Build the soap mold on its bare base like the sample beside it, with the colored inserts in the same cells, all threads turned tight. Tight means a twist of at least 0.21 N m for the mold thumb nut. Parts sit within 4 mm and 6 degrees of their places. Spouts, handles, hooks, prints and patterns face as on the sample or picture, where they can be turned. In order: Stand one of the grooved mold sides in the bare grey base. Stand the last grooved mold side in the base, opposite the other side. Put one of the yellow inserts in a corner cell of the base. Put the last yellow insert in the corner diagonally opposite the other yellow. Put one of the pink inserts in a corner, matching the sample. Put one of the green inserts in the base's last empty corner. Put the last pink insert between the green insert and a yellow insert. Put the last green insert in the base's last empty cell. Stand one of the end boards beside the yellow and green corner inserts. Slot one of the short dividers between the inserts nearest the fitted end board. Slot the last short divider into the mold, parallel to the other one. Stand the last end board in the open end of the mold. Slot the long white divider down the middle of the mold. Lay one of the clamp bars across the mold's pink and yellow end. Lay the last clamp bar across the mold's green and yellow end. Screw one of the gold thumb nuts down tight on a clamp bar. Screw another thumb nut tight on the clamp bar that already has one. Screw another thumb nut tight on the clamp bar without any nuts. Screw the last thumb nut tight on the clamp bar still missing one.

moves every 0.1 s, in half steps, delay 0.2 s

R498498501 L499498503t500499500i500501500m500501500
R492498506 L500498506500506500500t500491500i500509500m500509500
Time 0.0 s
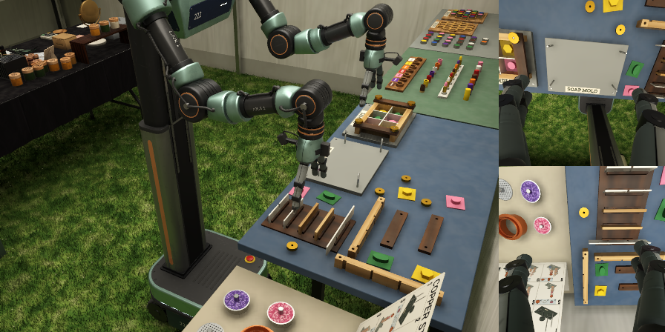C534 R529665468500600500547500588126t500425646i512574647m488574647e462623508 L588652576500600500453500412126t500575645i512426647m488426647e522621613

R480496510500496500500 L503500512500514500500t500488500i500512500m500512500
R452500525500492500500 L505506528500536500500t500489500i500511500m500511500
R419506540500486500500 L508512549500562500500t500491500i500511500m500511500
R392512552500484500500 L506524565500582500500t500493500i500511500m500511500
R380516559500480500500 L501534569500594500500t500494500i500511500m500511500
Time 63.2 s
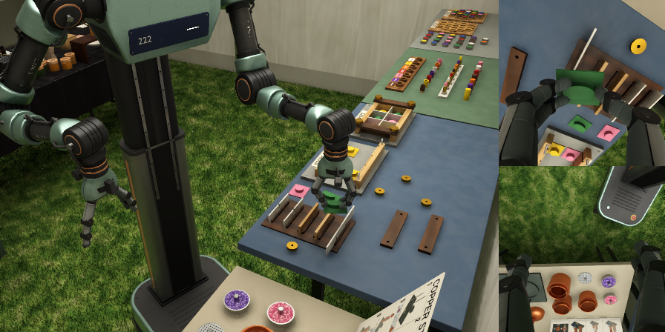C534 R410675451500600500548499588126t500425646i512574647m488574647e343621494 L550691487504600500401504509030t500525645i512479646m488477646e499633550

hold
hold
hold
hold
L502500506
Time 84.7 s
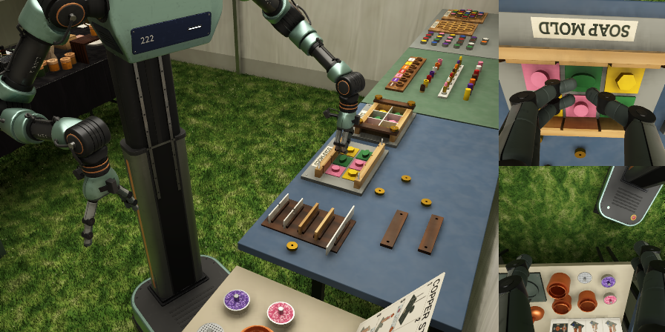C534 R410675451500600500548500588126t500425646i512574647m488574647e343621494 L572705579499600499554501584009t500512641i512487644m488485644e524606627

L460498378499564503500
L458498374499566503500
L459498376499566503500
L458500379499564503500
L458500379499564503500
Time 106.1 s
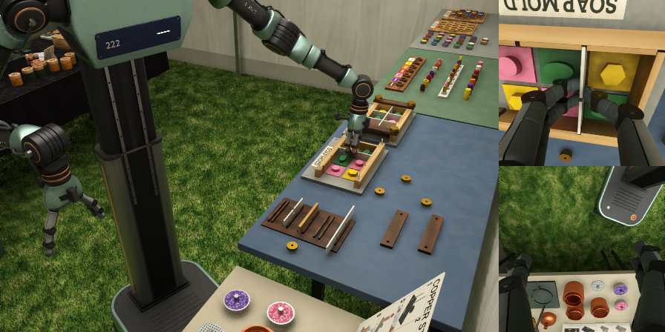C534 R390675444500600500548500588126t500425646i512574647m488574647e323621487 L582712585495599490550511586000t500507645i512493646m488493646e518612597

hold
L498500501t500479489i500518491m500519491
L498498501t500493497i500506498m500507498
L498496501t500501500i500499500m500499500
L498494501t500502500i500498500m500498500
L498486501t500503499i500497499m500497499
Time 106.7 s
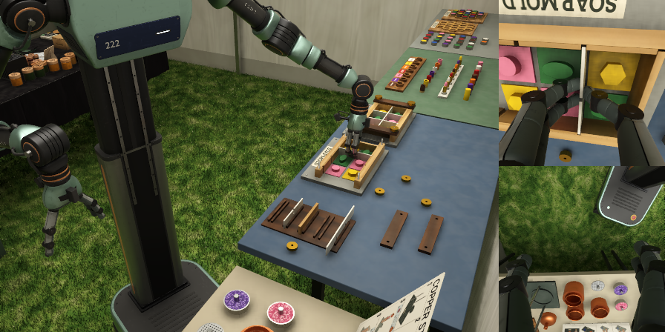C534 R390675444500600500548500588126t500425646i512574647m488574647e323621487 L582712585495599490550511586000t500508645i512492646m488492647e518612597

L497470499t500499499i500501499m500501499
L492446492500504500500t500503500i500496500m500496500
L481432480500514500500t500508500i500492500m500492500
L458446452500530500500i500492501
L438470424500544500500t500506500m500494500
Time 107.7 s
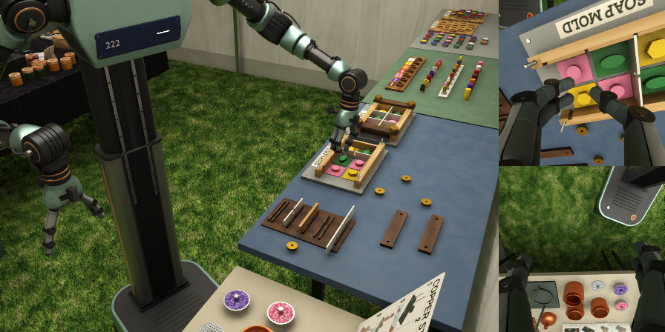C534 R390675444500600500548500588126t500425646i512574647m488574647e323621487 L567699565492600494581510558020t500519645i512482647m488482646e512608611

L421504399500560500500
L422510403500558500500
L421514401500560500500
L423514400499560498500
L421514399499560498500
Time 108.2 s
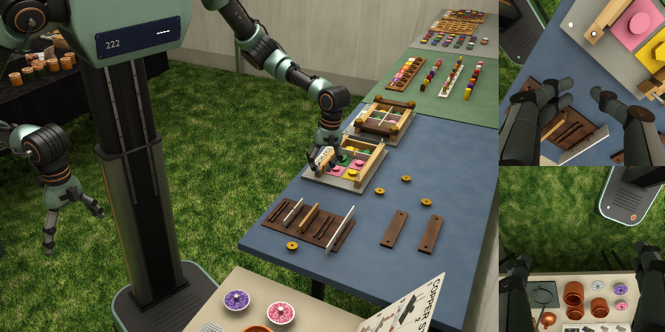C534 R390675444500600500548500588126t500425646i512574647m488574647e323621487 L545701536491600499600509503021t500519646i512482647m488481646e497628592

L426514407500556500500
L429514415500552500500
L452510442499536498500
L473504468499522498500
L489502489
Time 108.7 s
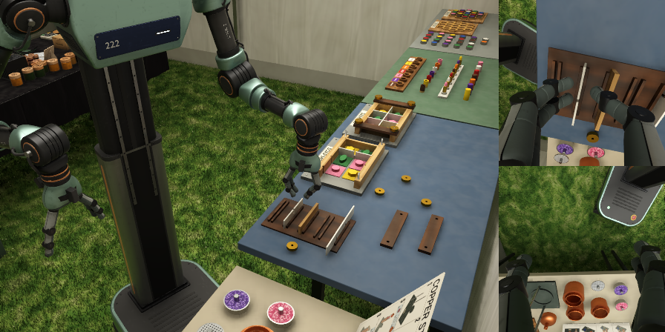C534 R390675444500600500548500588126t500425646i512574647m488574647e323621487 L528704513492600504590509458021t500519646i512482647m488481646e482637572

hold
L502500504500500500500
hold
L501500502
L499514503
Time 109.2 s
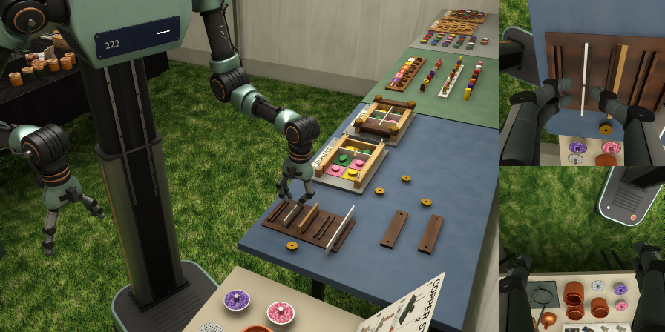C534 R390675444500600500548500588126t500425646i512574647m488574647e323621487 L525705509493600504585508449021t500519646i512482647m488481646e478637567

L499528503t500495500i500505500m500504500
L499536503t500494500
L499532503i500506500m500504500
L499524503t500494500i500506500m500504500
L498514501t500494500i500506500m500504500
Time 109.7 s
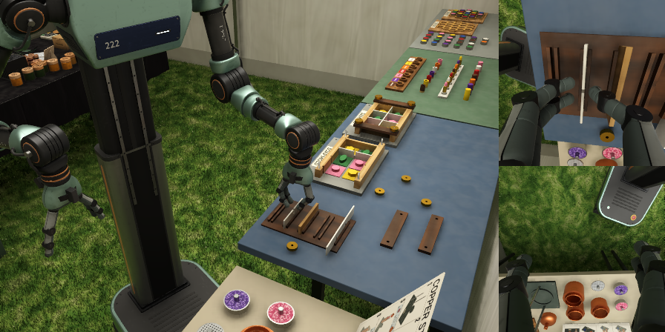C534 R390675444500600500548500588126t500425646i512574647m488574647e323621487 L525710509493600504585508449015t500516646i512484647m488484646e479637566

L498506501t500494500i500506500m500504501
Lt500494500i500506500m500504501
Lt500499500i500501500m500505500
Li500501499m500506499
Lt500497498i500504498m500502499
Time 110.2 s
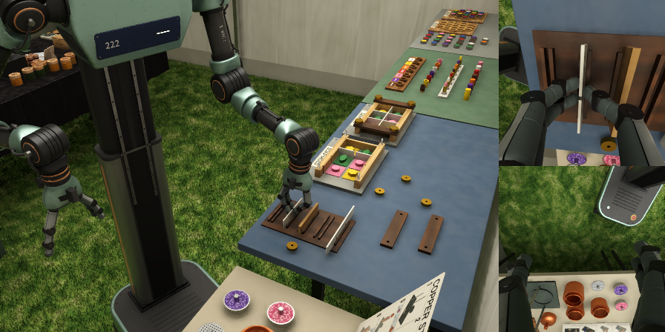C534 R390675444500600500548500588126t500425646i512574647m488574647e323621487 L525714509493600504585508449002t500509646i512491648m488489647e479637565

Lt500485493i500512495m500509496
L499500503t500474486i500520491m500516492
L500500504t500468479i500526486m500523487
Lt500470480
hold
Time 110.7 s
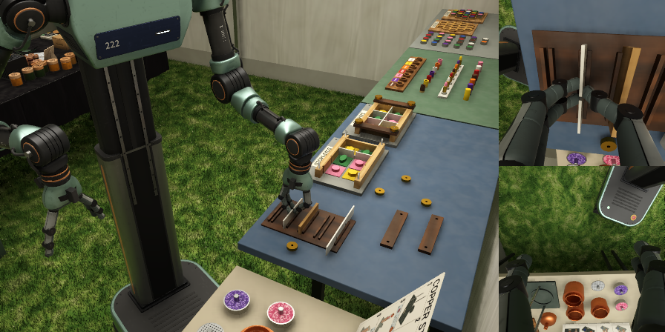C534 R390675444500600500548500588126t500425646i512574647m488574647e323621487 L525714509493600504586508449000t500507645i512492647m488492647e479637565

Lt500471481
hold
L501492502
L501482502
L504460505500496500500
L511432515500490500500
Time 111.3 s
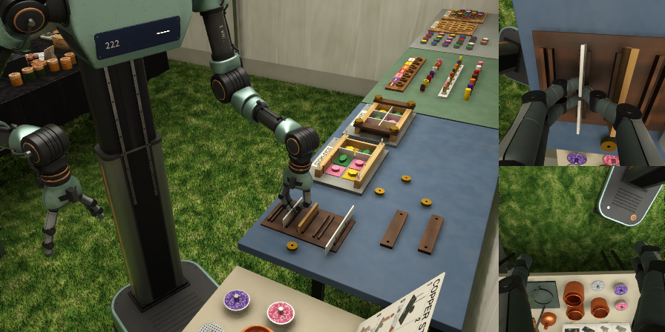C534 R390675444500600500548500588126t500425646i512574647m488574647e323621487 L525713509493600504585508449000t500506645i512492647m488492646e479637566

L529418538500474500500
L552426567501452502500
L571448592502436504500
L580476599500430504500
L584492601499426503500
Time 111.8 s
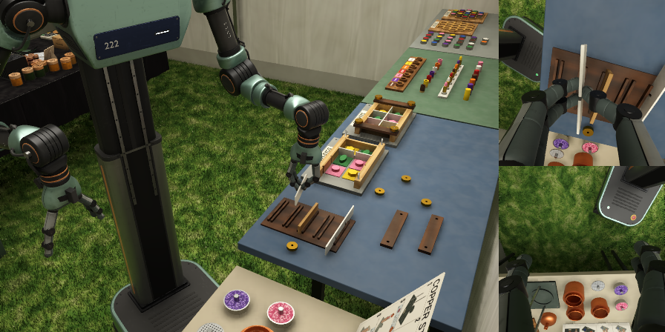C534 R390675444500600501548499588126t500425646i512574647m488574647e323621487 L534696521491600502597509478000t500506645i512492647m488492646e490634582

L582498602499424503500
L579498601499424503500
L580498603499424503500
L581500605499422503500
L581502605498422501500
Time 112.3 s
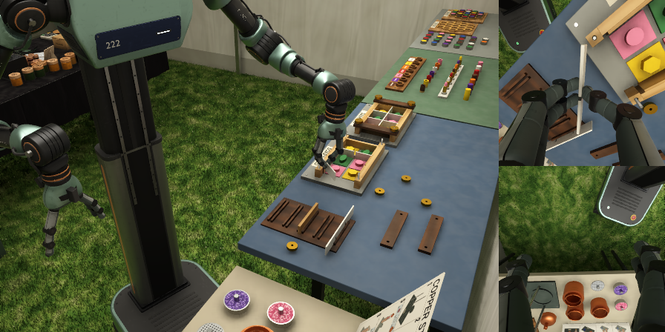C534 R390675444500600500548500588126t500425646i512574647m488574647e323621486 L554695545490599496592511538000t500506645i512492647m488492646e505620602

L574512593500432500500
L560528575500444500500
L538536549500462500500
L517532525500482500500
L502518506
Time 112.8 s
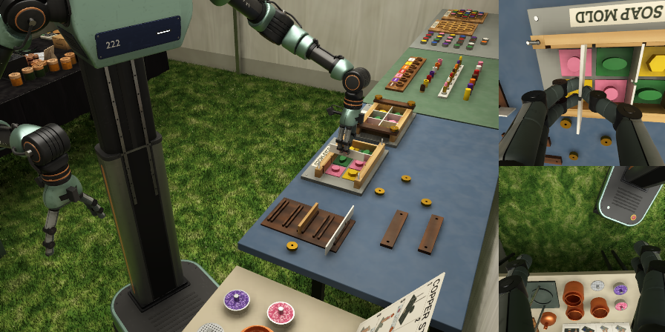C534 R390675444500600500548500588126t500425646i512574647m488574647e323621486 L573699569493599489554513583000t500506645i512492647m488492646e514607610

L498506501499500498500
hold
hold
hold
hold
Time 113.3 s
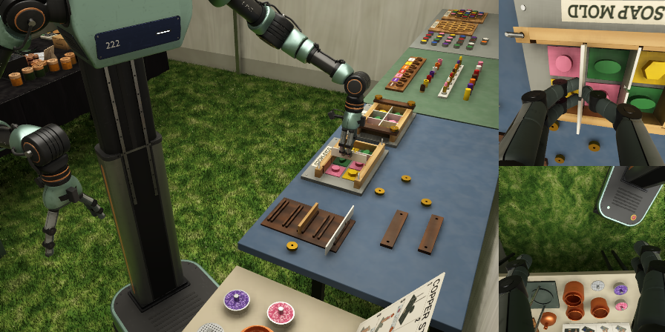C534 R390675444500600500548500588126t500425646i512574647m488574647e323621487 L574703571493599489550513586000t500506645i512492647m488492646e514609608

hold
L497496497
hold
hold
hold
L498502501503498501500
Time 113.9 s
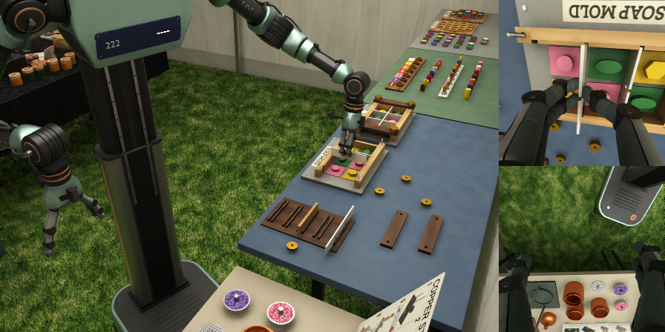C534 R390675444500600500548500588126t500425646i512574647m488574647e323621487 L574703570493599489550513585000t500506645i512492647m488492646e514609608

L498504501
L497508499
L498510501
hold
hold
L498498501
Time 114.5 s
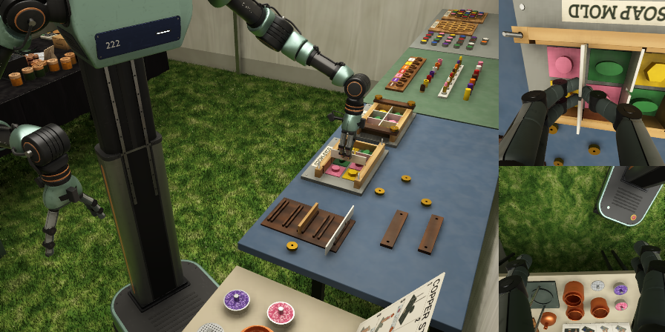C534 R390675444500600500548500588126t500425646i512574647m488574647e323621487 L574705570493599490549512586000t500506645i512492647m488492646e513611606

hold
L498500501
L498508501
L498518501
L498524501499500498500
L498526501
L497522499
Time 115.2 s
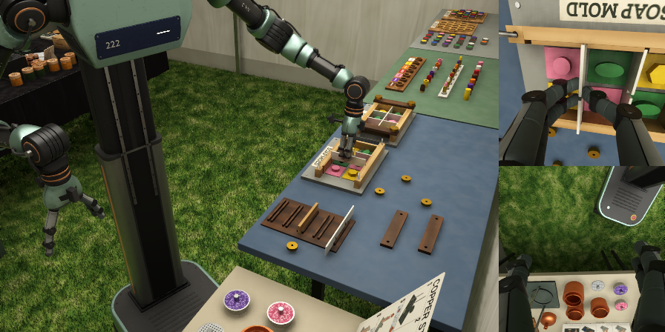C534 R390675444500600500548500588126t500425646i512574647m488574647e323621487 L574707570493599490549512586000t500506645i512492647m488492646e513612604

L498516501
hold
L498502501
hold
hold
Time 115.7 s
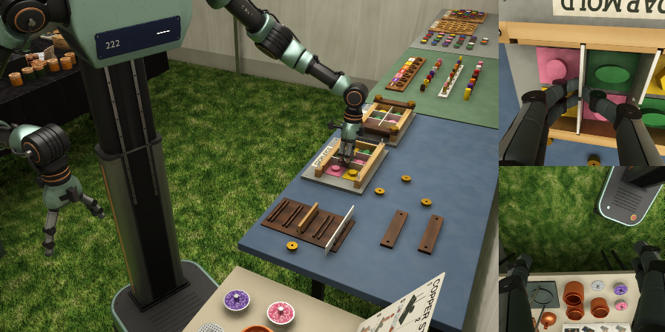C534 R390675444500600500548500588126t500425646i512574647m488574647e323621487 L574712570494599489550512586000t500506645i512492647m488492646e513615600

L498500501t500478487i500520490m500518491
L498498501t500492496i500507497m500506497
L498496501t500501500i500499500m500499500
L498494501t500502500i500498500m500498500
L498484501t500503500i500497500m500497500
L498472501t500499500i500500499m500501500
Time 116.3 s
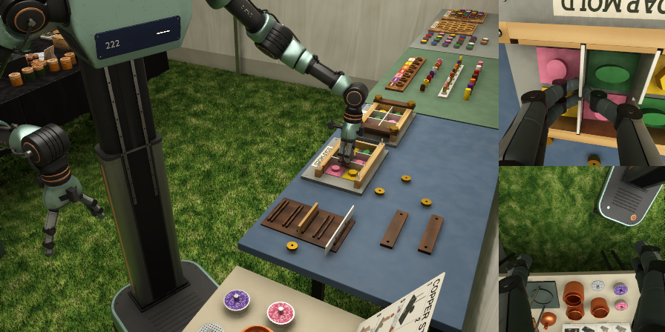C534 R390675444500600500548500588126t500425646i512574647m488574647e323621487 L574712570494599489550512586000t500508645i512491647m488491647e513615600

L498462501t500505500i500496500m500496500
L496458495500504500500t500511500i500491500m500491500
L481470471500518500500m500491500
L466486445502536499500
L449496415502556499500
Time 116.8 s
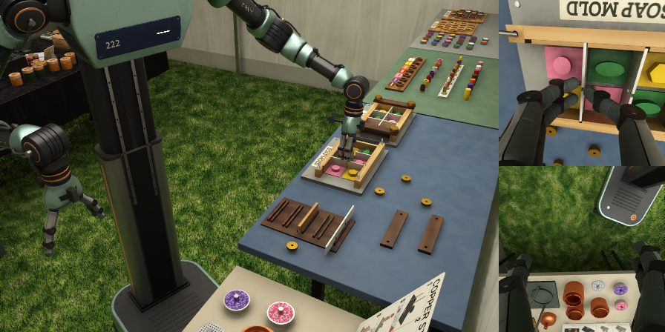C534 R390675444500600500548500588126t500425646i512574647m488574647e323621487 L573704569494599490552512585014t500516646i512485647m488485647e513611606

L438498394502570499500
L430498384499576498500
L432498385499576498500
L433498387501574497500
L432500385502576499500
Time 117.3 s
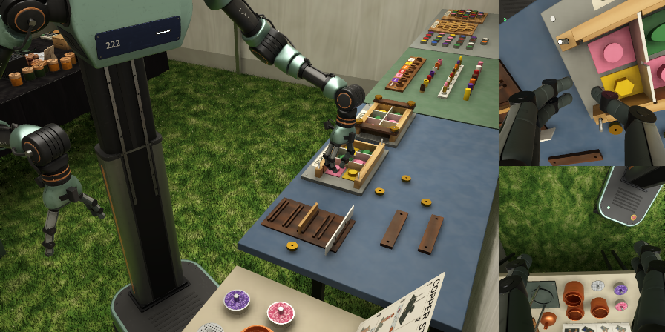C534 R390675444500600500548500588126t500425646i512574647m488574647e323621487 L561704547491599495586511550023t500521646i512480647m488480647e507621597

L433502387500576500500
L432502385499576498500
L435502393499572498500
L440502404499566498500
L457502434499546498500
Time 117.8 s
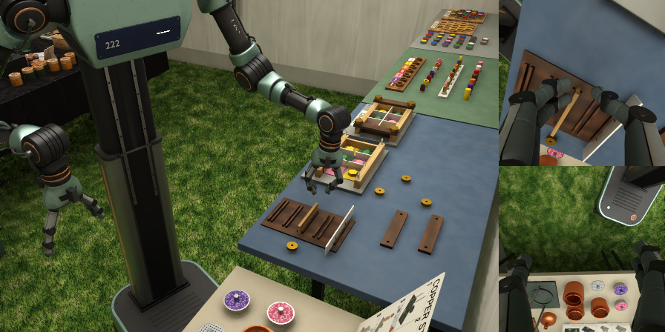C534 R390675444500600500548500588126t500425646i512574647m488574647e323621487 L544705517491600502598509483024t500521646i512480647m488480647e495633572

L476500463499526498500
L491500489500512500500
hold
hold
hold
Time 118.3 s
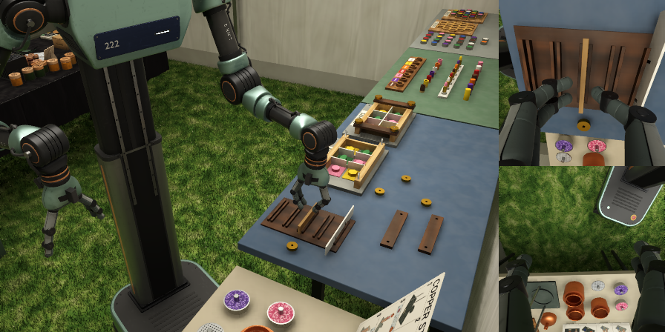C534 R390675444500600500548499588126t500425646i512574647m488574647e323621487 L535705501493600505586508449024t500521646i512480647m488480647e487635557

hold
hold
hold
L502500504
hold
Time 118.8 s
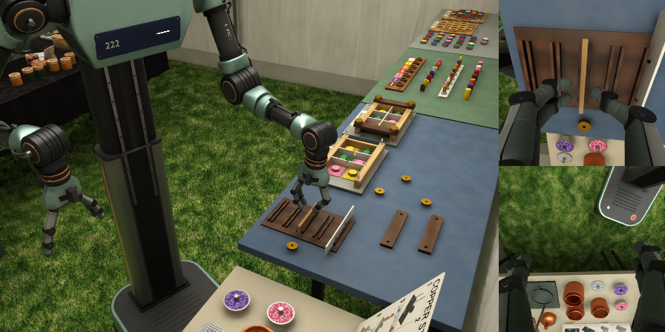C534 R390675444500600500548500588126t500425646i512574647m488574647e323621487 L535705501493600505585509449024t500521646i512480647m488480647e487635557

hold
hold
L497514503
L497530503t500496500i500505500m500504500
L497538503t500495500i500506500m500505500
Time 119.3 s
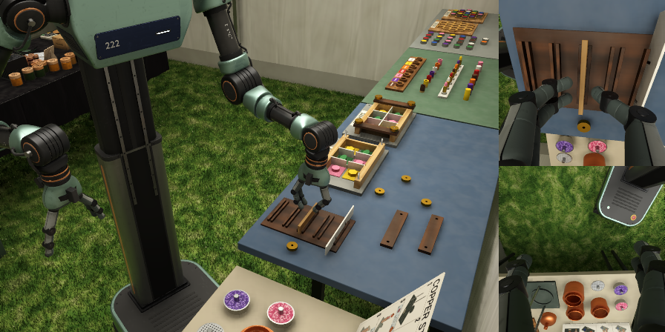C534 R390675444500600500548500588126t500425646i512574647m488574647e323621487 L535706501493600505585508449024t500521646i512480647m488480647e487635558

L499532503t500495500i500506500m500505500
L499524503t500495500i500506500m500505500
L501514502t500495500i500506500m500505500
L500504500497500499500t500495500i500506500m500505500
L498500501t500495500i500507499m500506500
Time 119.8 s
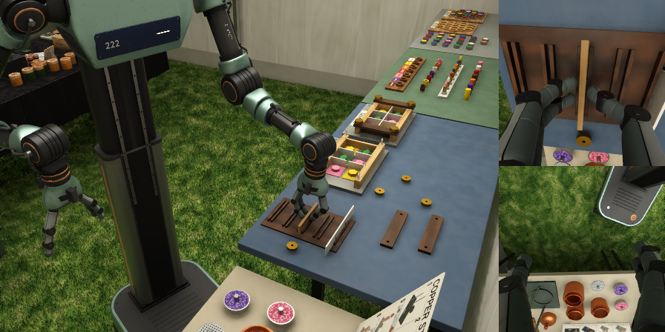C534 R390675444500600500548500588126t500425646i512574647m488574647e323621487 L535714501493600505585509449011t500515646i512487647m488486647e488634556

Lt500499500i500502499m500506500
Lt500499500i500503499m500501500
Lt500487494i500511495m500508496
L499494503t500476487i500519491m500516491
L501488502t500469480i500525486m500523487
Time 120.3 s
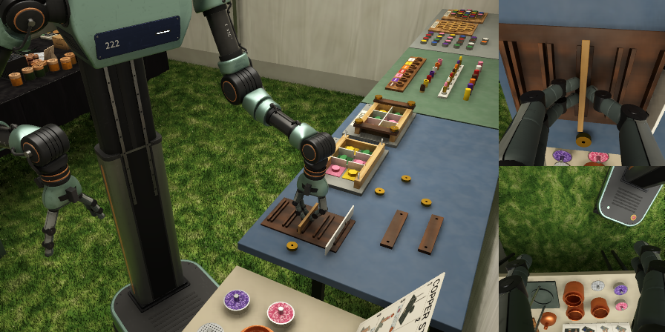C534 R390675444500600500548500588126t500425646i512574647m488574647e323621487 L535714501493600504585508449006t500513646i512490647m488490647e487634556

L502472504t500470481
L504456509500494500500i500525487
L516448532500474500500
L534446560500450500500
L553448590500424500500
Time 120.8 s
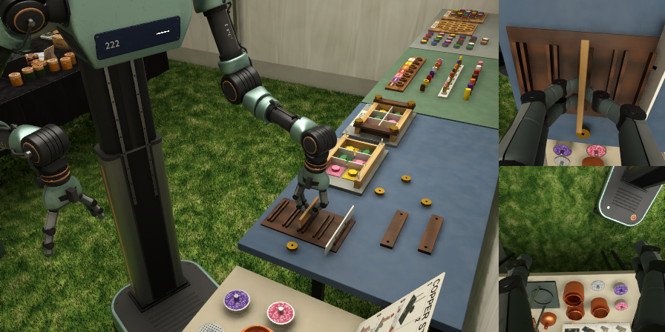C534 R390675444500600501548499588126t500425646i512574647m488574647e323621487 L536706504493600503589508456002t500510645i512491647m488491646e488635561

L565450609500408500500
L572462619500400500500
L569476618498398501500
L568488617498396501500
L567494613500398500500
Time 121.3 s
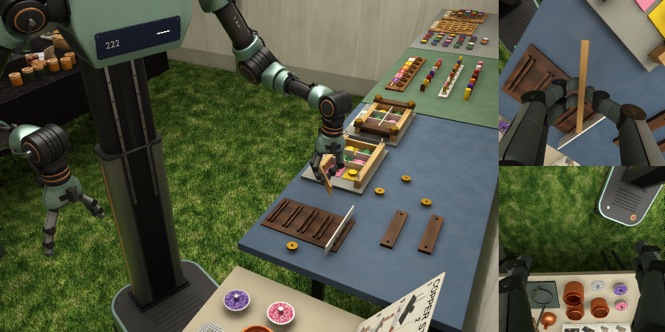C534 R390675444500600500548500588126t500425646i512574647m488574647e323621487 L551696528493600498597507525002t500510645i512491647m488491646e499629584

L557498600500412500500
L543504575500434500500
L524522542500462500500
L507536517500484500500
L498534501
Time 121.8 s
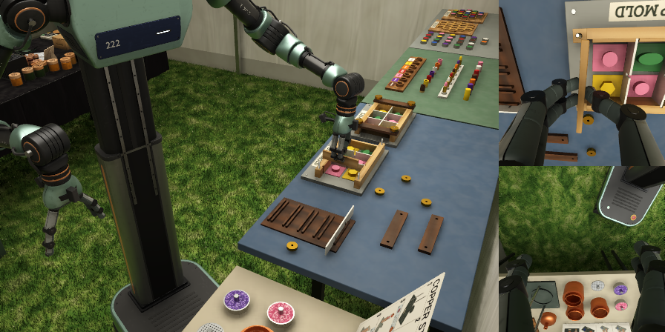C534 R390675444500600500548500588126t500425646i512574647m488574647e323621487 L565696553496600494553507585002t500510645i512491647m488491646e510613606

L498522501
L498512501
hold
hold
hold
